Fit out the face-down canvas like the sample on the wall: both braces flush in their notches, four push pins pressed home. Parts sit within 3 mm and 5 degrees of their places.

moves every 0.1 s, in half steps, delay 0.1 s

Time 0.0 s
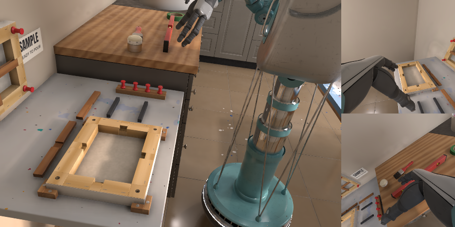C533 R533559570457549424435542564096t515488623i521606624m504606625e622576606 L514565458443582499494497600096t515512623i521394624m504394625e539475439

hold
B501504500
B503513500
B505525500
B507537500
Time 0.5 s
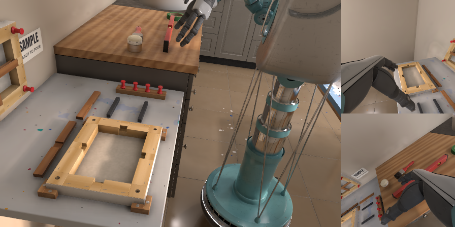C533 R532559567457548424435542564096t515488623i521606624m504606625e620576605 L513565456443582499494497600096t515512623i521394624m504394625e537475437

B509547500
B511554499
B512558499
B512560499
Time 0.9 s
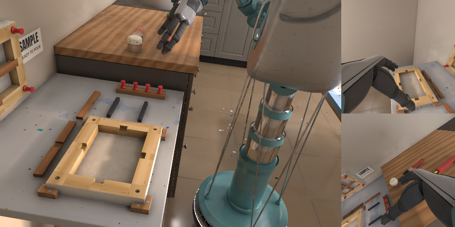C533 R518559549457549424435542564096t515488623i521606624m504606625e608576588 L499565438443582499494497600096t515512623i521394624m504394625e525475421

B512559500
B511555500
B509548500
B508540500
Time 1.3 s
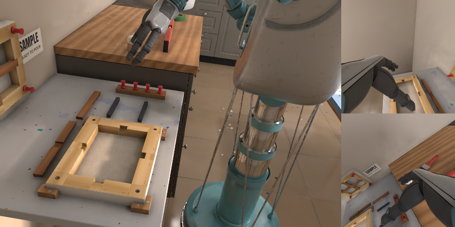C533 R502559527457549424435542564096t515488623i521606624m504606625e592576567 L483565416444583499494497600096t515512623i521394624m504394625e509475399

B506530500
B504518499
hold
hold
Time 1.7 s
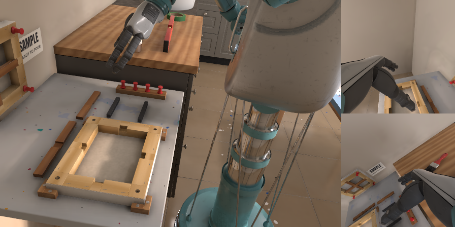C533 R495559518456549424436542564096t515488623i521606624m504606625e584576555 L475566407444583499494497600096t515512623i521394624m504394625e500475388

hold
hold
hold
hold
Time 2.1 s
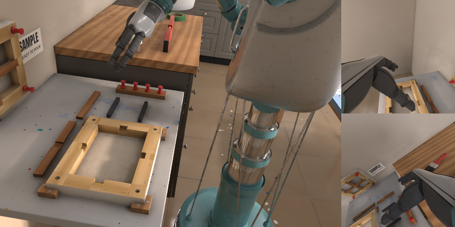C533 R496559519456549424435542564096t515488623i521606624m504606625e584576556 L476565408443582499494497600096t515512623i521394624m504394625e500475388

hold
hold
hold
hold
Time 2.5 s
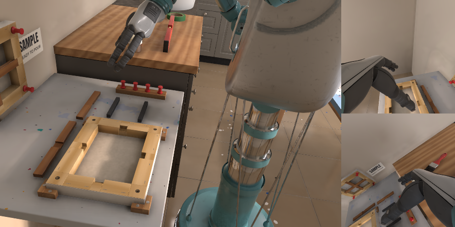C533 R496559519456549424435542564096t515488623i521606624m504606625e584576556 L476565408443582499494497600096t515512623i521394624m504394625e500475388

hold
Li501500500m501500500
Li502500500m502500500
Li502500500
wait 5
L498500498502498502500
L492498496506492508500
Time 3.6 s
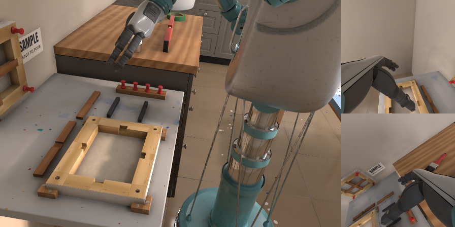C533 R496559519456549424435542564096t515488623i521606624m504606625e584576556 L476565408443582499494497600096t515512623i523394624m506394625e500475388

L483494491515482515500
L475492485521474521500
L469490480528466528500
L464488474534458534500
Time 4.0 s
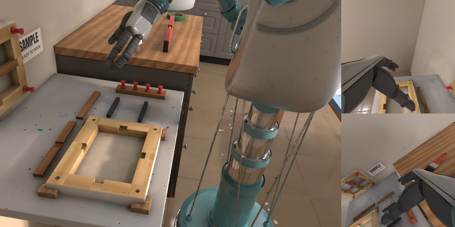C533 R496559519456549424435542564096t515488623i521606624m504606625e584576556 L473564406436577499483487598096t515512623i523394624m506394625e501476384

L460488466540450540500e519514447
L458488458547444543500e525518440
L457490450551436547500e526526434
L461496444555430551500e528538432
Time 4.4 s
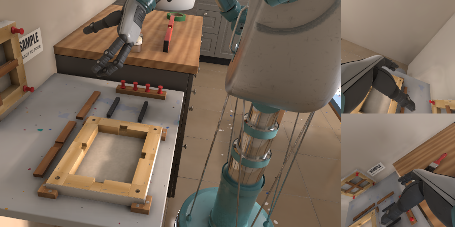C533 R496559519456549424435542564096t515488623i521606624m504606625e584576556 L464561399418556492460452578096t515512623i523394624m506394625e506479372

L465504440557426551500e528548434
L469512440559422551500e530554434
L475522441561418551500e529560440
L479532445563418548500e529568444
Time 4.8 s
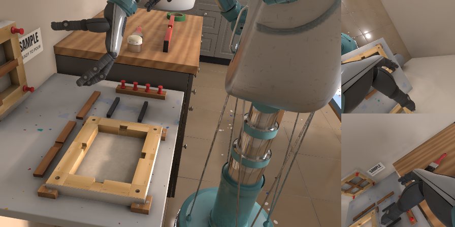C533 R496559519456549424435542564096t515488623i521606624m504606625e584576556 L456560385413533464457413525096t515512623i523394624m506394625e512488358

L483542453565418546500e529574450
L488552465565418542500e526582458
L491560476564420538500e522584469
L491566488562424535500e521582479
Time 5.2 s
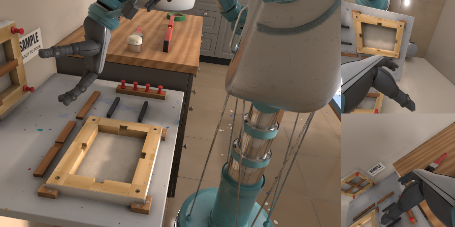C533 R496559519456549424435542564096t515488623i521606624m504606625e584576555 L453569374435531430493407465096t515512623i523394624m506394625e518504348

L492568500560428531500e513582489
L491568513556434527500e512580495
L489564523551440523500e508574502
L490558531549446519500e504566508
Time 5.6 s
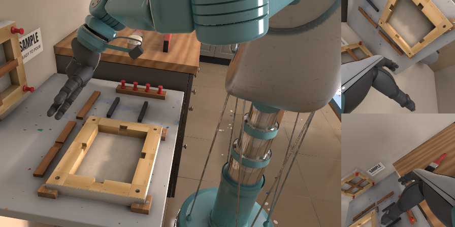C533 R496560519456549424436542564096t515488623i521606624m504606625e584576556 L452584373466553422540433437096t515512623i523394624m506394625e521522344

L492552535543452516500e503558510
L492546535539460512500e501552512
L492538535533466510500e501542512
L494530528524474507500e499532512
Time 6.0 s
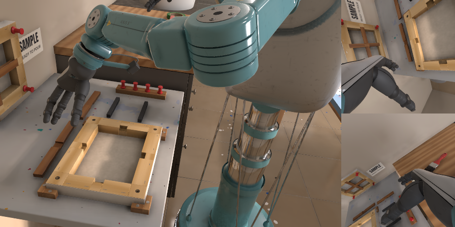C533 R496559519456549424436542564096t515488623i521606624m504606625e584576556 L451596380485574434569460440096t515512623i523394624m506394625e522535346

L495520522518482505500e499524510
L497512514512488503500e498514506
L498506508
hold
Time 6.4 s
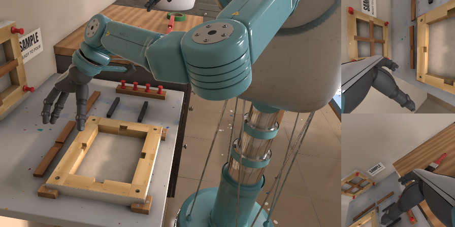C533 R496559519456549424436542564096t515488623i521606624m504606625e584576555 L450601385492582443580471447096t515512623i523394624m506394625e522540348

hold
L500500500500500500500i500502501
L495508510506496500500t500495501i500509501m500506500
L489520523512492501500t500489501i500514501m500512500
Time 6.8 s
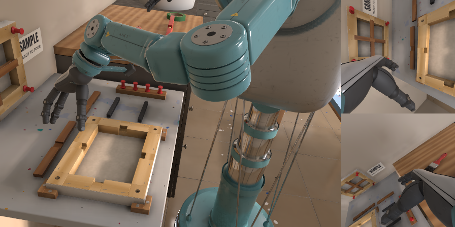C533 R496559519456549424435542564096t515488623i521606624m504606625e584576556 L450602386492583444580472447096t515512623i523396625m506394625e522541348

L482532537520486503500t500489501i501512500m500512500
L477538547526482503500t500487500i501510500m500512500
L475540554528478502500t500488500i500511500m500512500
L475536558528476504500t500488500i500512500m500512500
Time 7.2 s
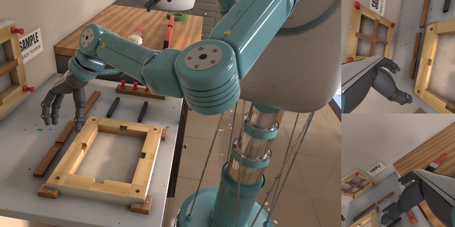C533 R496559519456549424436542564096t515488623i521606624m504606625e584576556 L446609395496590457586481453072t515497624i524412626m506409625e521550354

L475530560528474504500t500488500i500511500m500512500
L473526558528474504500t500489500i500505500m500511500
L471522556528474504500t500492500i500505500m500505500
L471518556526474505500t500498500m501504500
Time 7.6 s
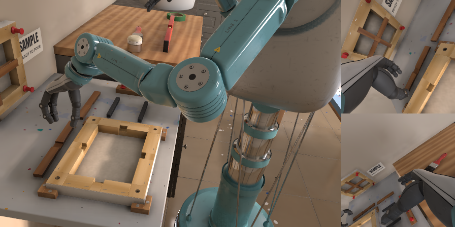C533 R496559519456549424436542564096t515488623i521606624m504606625e584576556 L440615408500597476594492467045t515483624i524423626m506424625e520562364

L469514552526474503500t500502500i500501500m501501500
L471514548524474503500t500494499i500505499m500505499
L474536538520476503500t500498500i500501500m500501500
L481560525514482503500t500494499i500503499m500503499
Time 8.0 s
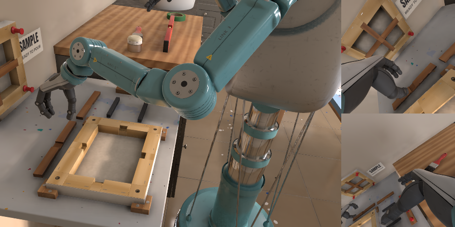C533 R496559519456549424436542564096t515488623i521606624m504606625e584576556 L434619419501600495599498485037t515480624i524428625m506427625e518569375

L491562513508490502500t500501500i500498500m500498500
L496548504
L500526500500500502500
hold
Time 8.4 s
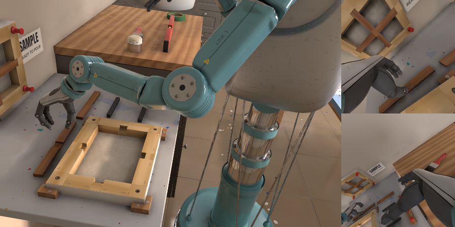C533 R496559519456549424436542564096t515488623i521606624m504606625e584576556 L432631421501600500600499492038t515479624i524427625m506426625e518574382

L500500500
hold
hold
L500516500
L500532498
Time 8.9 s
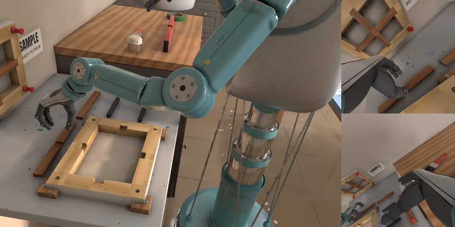C533 R496559519456549424435542564096t515488623i521606624m504606625e584576556 L432631421500600500600500491038t515480624i524426625m506426625e519574382

L502540498
L500540498
L500538500
L500530500t500498500i500502500m500502500
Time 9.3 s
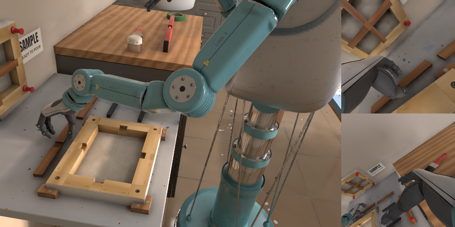C533 R496559519456549424436542564096t515488623i521606624m504606625e584576556 L432640421500600500600500491038t515480624i524426625m506426625e519575385

L500520500t500496500i500504500m500504500
L500510500i500504500
L500506500t500496500i500504500m500504500
Lt500496500i500504500m500504500
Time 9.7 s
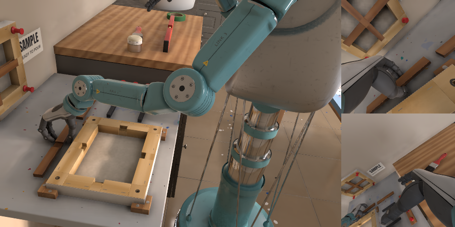C533 R496559519456549424435542564096t515488623i521606624m504606625e584576556 L432643421500600500600500491034t515479624i524430625m506430625e519576387

Li500504500m500504500
Lt500495500i500504500m500504500
Lt501494500i500504500m500504500
Li500504500m500504500
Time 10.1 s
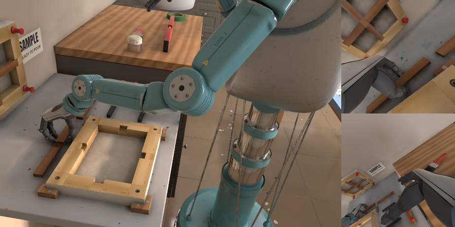C533 R496559519456549424435542564096t515488623i521606624m504606625e584576556 L432643421500600500600500491029t514479625i524435625m506434625e519576387

Lt501493499i500504500m500504500
Lt501493499i500504500m500504500
Lt500493499i500505500m500504500
L502498498t500498500i500501500m500499500
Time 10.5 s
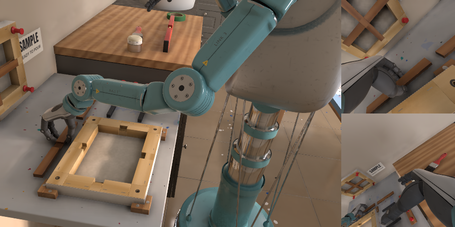C533 R496559519456549424435542564096t515488623i521606624m504606625e584576556 L432643421500600500600500491022t515476625i524439625m506439625e519576387

L502484500t501490498i499503499m500503499
L502460500t502481495i498507497m499507497
L504438500t503475492i498511496m499511495
L524436493500500506500t502477493
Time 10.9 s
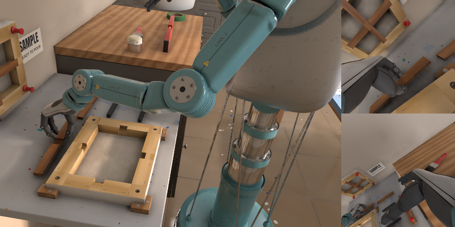C533 R495559519456549424435542564096t515488623i521606624m504606625e584576556 L432637421500600500600500491019t515473624i524439625m506439625e519576385

L557448487503500512500t502477493i498513496m500512495
L583466481503502518500
L597484480503502522500e592502429
L601498480501502522500
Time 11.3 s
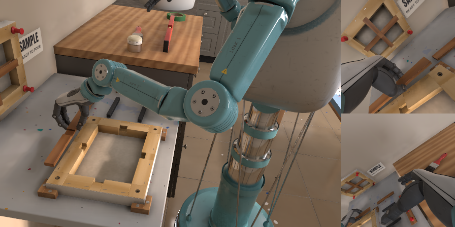C533 R496559519456549424435542564096t515488623i521606624m504606625e584576556 L445627419490599501599511491018t515473624i524440626m507440625e529576373

L601506478501502522500
L597510480503502522500
L591512481503502520500
L575510484501502516500
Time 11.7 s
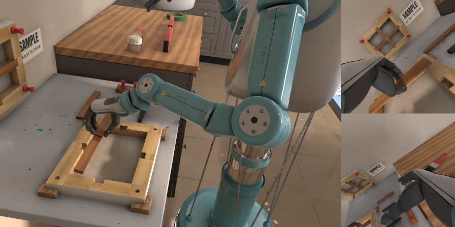C533 R496559519456549424435542564096t515488623i521606624m504606625e584576556 L465628415474596503596527490018t515473624i524440626m507440625e552576363

L553506489501500512500
L532504492500500508500
hold
hold
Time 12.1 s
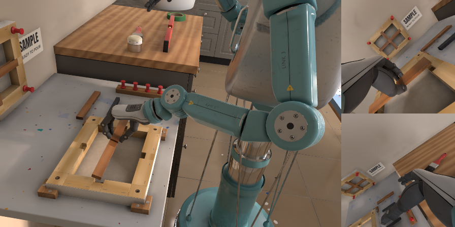C533 R496559519456549424435542564096t515488623i521606624m504606625e584576556 L475629412466594504593534489018t515473624i524440626m507440625e569576364

hold
hold
L496508504498496500500
L492516508496494500500
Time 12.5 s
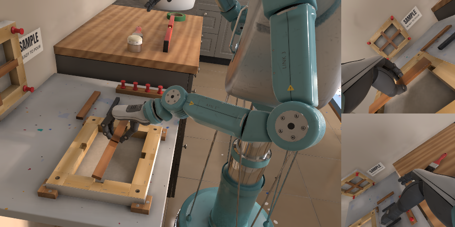C533 R496559519456549424435542564096t515488623i521606624m504606625e584576556 L474629412466594504593534489018t515473624i524440626m507440625e570576364

L494518506496494500500
L498514502
L502510498
L500506498
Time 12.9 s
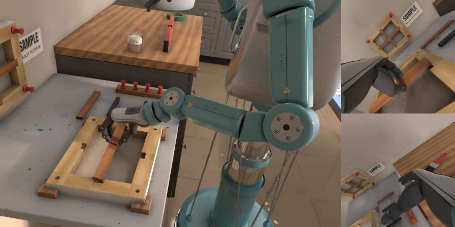C533 R496559519456549424435542564096t515488623i521606624m504606625e584576556 L474633413466594500594534492018t515473624i524440626m507440625e570579368

L502506498498500500500
L504504498496500500500
L506504500496500496500
L506502500497500490500
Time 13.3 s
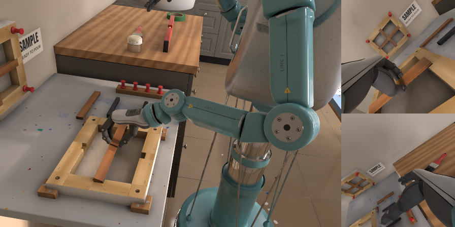C533 R496559519456549424435542564096t515488623i521606624m504606625e584576556 L474634413466594499594534491018t515473624i524440626m507440625e571579369

L500500500497500480500
L494502500496500470500
L490506503496500464500e421484476
L490510503496502464500
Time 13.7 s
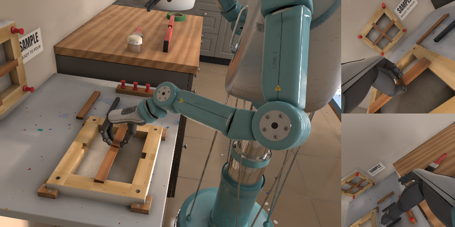C533 R496559519456549424435542564096t515488623i521606624m504606625e584576556 L474635413482598497598518491018t515473624i524440626m507440625e563578365

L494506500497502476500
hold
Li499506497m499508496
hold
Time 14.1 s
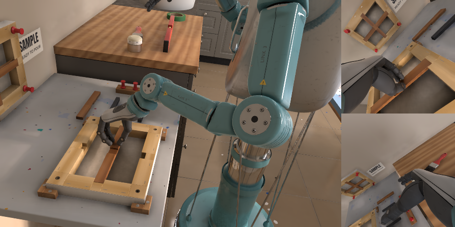C533 R496559519456549424435542564096t515488623i521606624m504606625e584576555 L474635413495600495599504490009t515468623i523445624m507442625e553575363

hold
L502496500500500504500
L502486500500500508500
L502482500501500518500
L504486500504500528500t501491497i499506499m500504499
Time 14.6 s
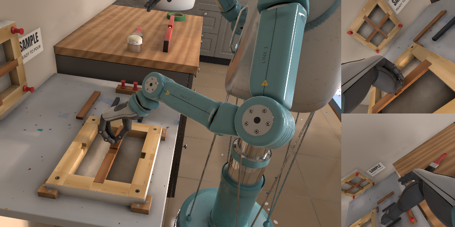C533 R496559519456549424436542564096t515488623i521606624m504606625e584576556 L474633413492600496599508490000t516457620i522448622m506448621e554575362

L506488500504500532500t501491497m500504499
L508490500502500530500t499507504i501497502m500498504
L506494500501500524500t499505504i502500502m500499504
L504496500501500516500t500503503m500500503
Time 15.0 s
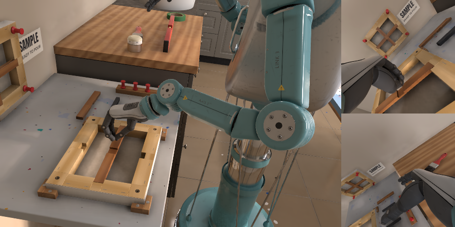C533 R496559519456549424435542564096t515488623i521606624m504606625e584576556 L474630413471596497595529490000t515459622i523447624m506448624e565577364

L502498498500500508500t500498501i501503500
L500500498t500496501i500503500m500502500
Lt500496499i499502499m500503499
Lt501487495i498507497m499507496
